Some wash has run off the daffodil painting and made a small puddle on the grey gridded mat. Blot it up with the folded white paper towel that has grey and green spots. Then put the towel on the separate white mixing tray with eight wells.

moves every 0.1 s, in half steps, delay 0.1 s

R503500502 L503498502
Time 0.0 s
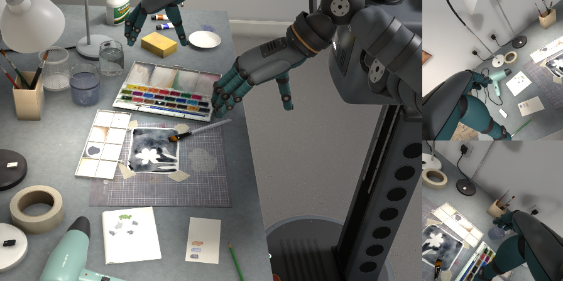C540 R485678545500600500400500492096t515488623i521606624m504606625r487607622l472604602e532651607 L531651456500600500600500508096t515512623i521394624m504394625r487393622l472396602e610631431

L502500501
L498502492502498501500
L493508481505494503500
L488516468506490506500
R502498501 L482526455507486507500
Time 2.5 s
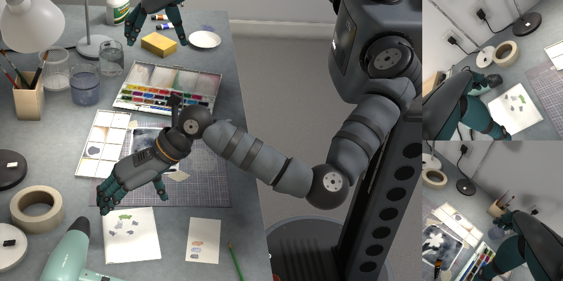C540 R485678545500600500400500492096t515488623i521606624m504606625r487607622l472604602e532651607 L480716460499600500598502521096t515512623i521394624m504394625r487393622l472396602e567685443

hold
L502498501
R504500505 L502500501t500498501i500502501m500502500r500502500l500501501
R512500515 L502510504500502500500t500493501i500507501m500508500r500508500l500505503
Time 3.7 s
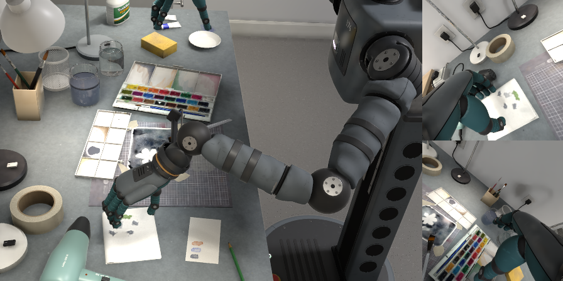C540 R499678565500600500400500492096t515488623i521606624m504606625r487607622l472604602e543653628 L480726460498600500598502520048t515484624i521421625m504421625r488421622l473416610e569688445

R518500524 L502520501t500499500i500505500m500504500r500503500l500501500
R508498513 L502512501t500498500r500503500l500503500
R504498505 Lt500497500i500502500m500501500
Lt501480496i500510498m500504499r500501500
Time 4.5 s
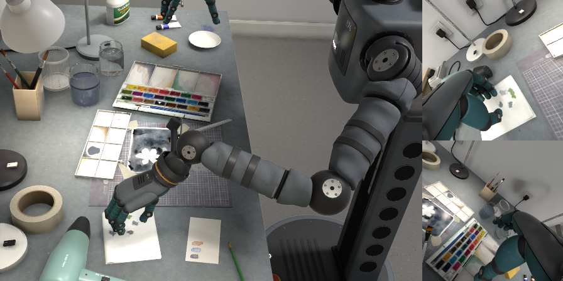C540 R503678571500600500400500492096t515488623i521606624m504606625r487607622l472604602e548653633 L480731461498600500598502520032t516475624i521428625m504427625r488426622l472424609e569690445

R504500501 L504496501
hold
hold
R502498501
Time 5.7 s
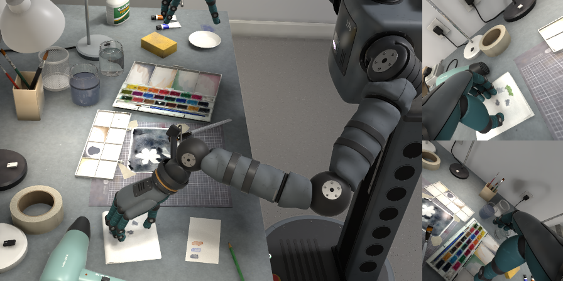C540 R503678571500600500400500492096t515488623i521606624m504606625r487607622l472604602e548653633 L480736460498600500598502521037t515479624i521427625m504427625r488426622l472424609e570692446

L502508501
R502500501 L502508501
L502508501
hold
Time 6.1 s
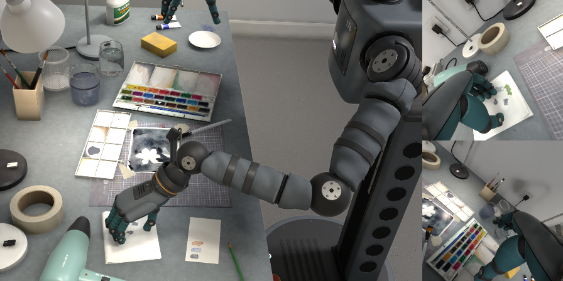C540 R503678571500600500400500492096t515488623i521606624m504606625r487607622l472604602e548653633 L480738460498600500598502521038t515479624i521427625m504427625r488426622l472424609e570692446

hold
Lt500499500i500502500m500502500r500502500l500502500
L504508501t500496500i500505500m500505500r500505500l500504500
Lr500505500l500504500
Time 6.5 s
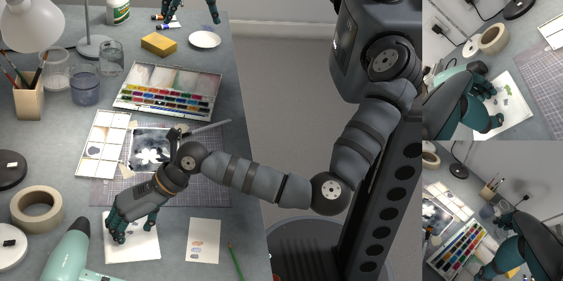C540 R503678571500600500400500492096t515488623i521606624m504606625r487607622l472604602e548653633 L480738460498600500598502521037t515480624i521427625m504428625r488427622l472425609e570692447

Li500505500m500505500r500505500l500505500
Lt501496500i500505500m500505500r500505500l500505500
L503506499i500505500m500505500r500505500l500505500
Lt501496500i500505500m500505500r500505500l500505500
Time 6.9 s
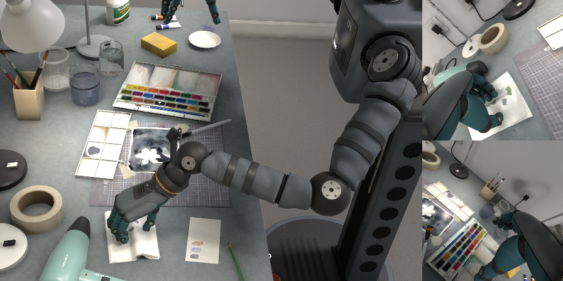C540 R503678571500600500400500492096t515488623i521606624m504606625r487607622l472604602e548653633 L480738461498600500598502520029t514478624i521433625m504434625r488433622l472431609e570693447

Lt500496500i500505500m500505500r500505500l500506500
Lt500496500i500506500m500505500r500505500l500506500
L504508501t500495500i500506500m500505500r500505500l500506500
Lt500495500i500506500m500505500r500505500l500506500
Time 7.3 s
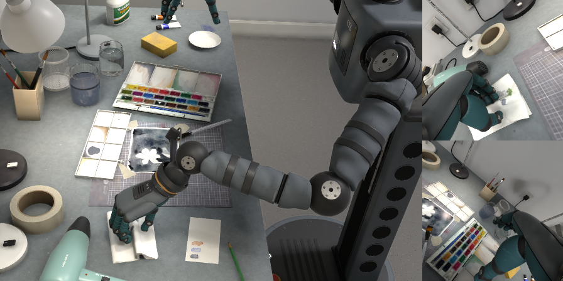C540 R503678571500600500400500492096t515488623i521606624m504606625r487607622l472604602e548653633 L480738461498600500598502521020t515475624i521439626m504440625r488440622l472438609e570692447

Lt501494500i500506500m500505500r500505500l500506500
Lt501494500i500507500m500505500r500505500l501506500
Lt501494500i500507499m500505500r500506500l501506500
L506506499t500493500i500508498m500505500r500506500l500506500
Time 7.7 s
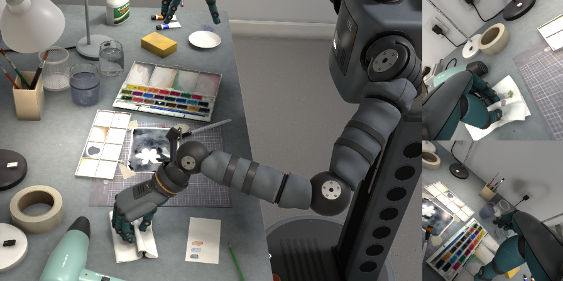C540 R503678571500600500400500492096t515488623i521606624m504606625r487607622l472604602e548653633 L480738461498600500598502521010t515470625i521446626m504446625r488446622l472445610e570693447

Lt500493500m500505500r500505500
L503508499t500492500m500505500
L503508499t501489497i499505498m500502499
Lt503471489i498514494m501507496
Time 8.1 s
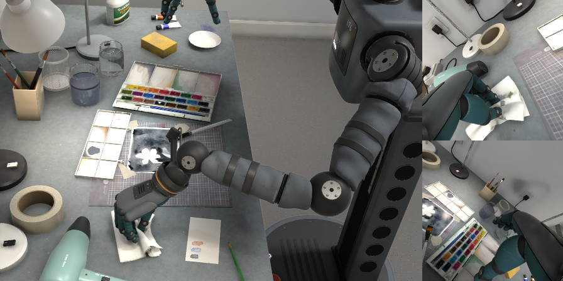C540 R503678571500600500400500492096t515488623i521606624m504606625r487607622l472604602e548653633 L480737461498600500598502521000t515467626i521451625m504452626r487453622l472451610e570692447

Lt506457478i497522489m501512493
L504506501t507454473i496526486m501514492
L504506501
hold
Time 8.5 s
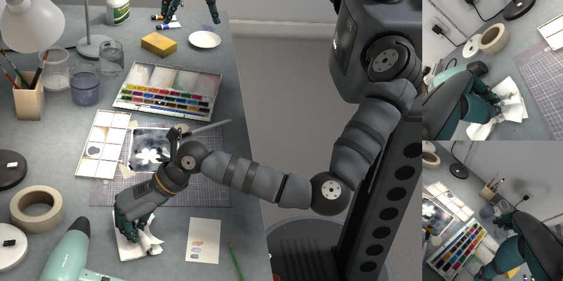C540 R503678571500600500400500492096t515488623i521606624m504606625r487607622l472604602e548653633 L480738461498600500598502521000t515464625i522451625m504452626r488453622l472451610e570692447

hold
hold
hold
L503484499
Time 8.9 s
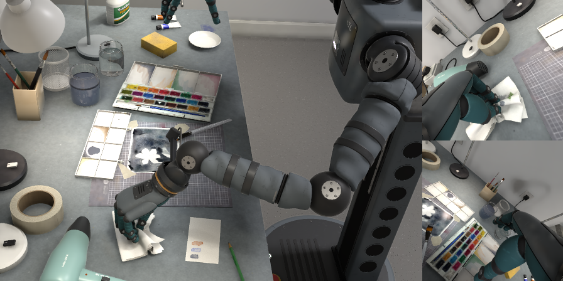C540 R503678571500600500400500492096t515488623i521606624m504606625r487607622l472604602e548653633 L480738461498600500598502520000t515464625i521451625m504452626r488453622l472451610e570693447

L504460501
L504434505
L508424513500502500500
L520424535500506500500
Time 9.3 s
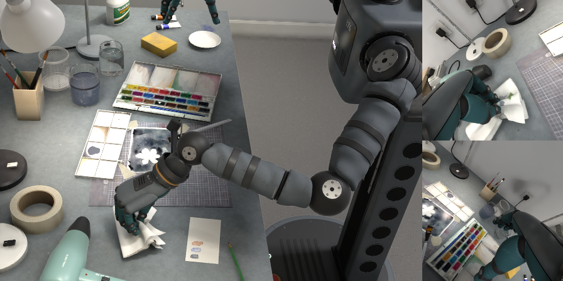C540 R503678571500600500400500492096t515488623i521606624m504606625r487607622l472604602e548653633 L480730461498600500598502521000t515464625i521451625m504452626r488453622l472451610e569690445

L532436557500506500500
L541460572498506499500
L545482585499508497500
L548496591501508498500
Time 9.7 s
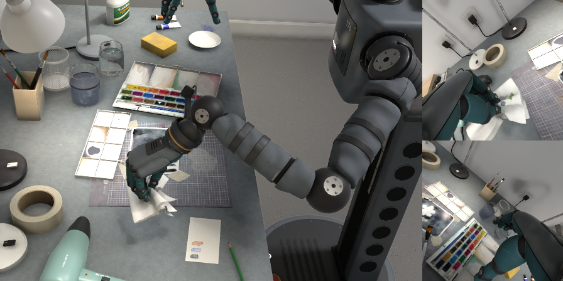C540 R503678571500600500400500492096t515488623i521606624m504606625r487607622l472604602e548653633 L486717472498600499599502517000t515464625i521451625m504452626r488453622l472451610e568688444

L548500591501508498500
L549500590501508498500
L549498590501508498500
L549498590501508498500e475514534
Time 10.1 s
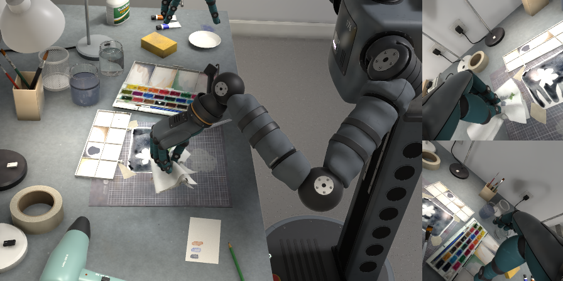C540 R503678571500600500400500492096t515488623i521606624m504606625r487607622l472604602e548653633 L497716492499600499599501511000t515464625i521451625m504452626r488453622l472451610e566692449

L547502588501508498500
L545510585500506500500
L542520578500506500500
L533536555501506498500
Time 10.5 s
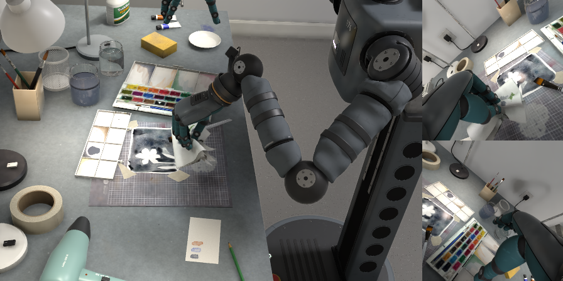C540 R503678571500600500400500492096t515488623i521606624m504606625r487607622l472604602e548653633 L507717511499600500600501505000t515464625i521451625m504452626r488453622l472451610e561696458

L520546532501504498500
L508540513
L503528502500502500500
L502514497
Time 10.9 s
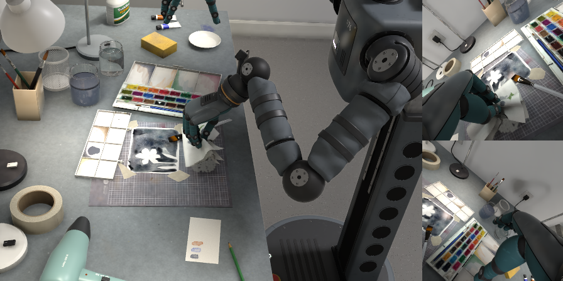C540 R503678571500600500400500492096t515488623i521606624m504606625r487607622l472604602e548653633 L511725520500600500600500502000t515464625i522451625m504452626r488453622l472451610e562701462

hold
hold
hold
L500508500
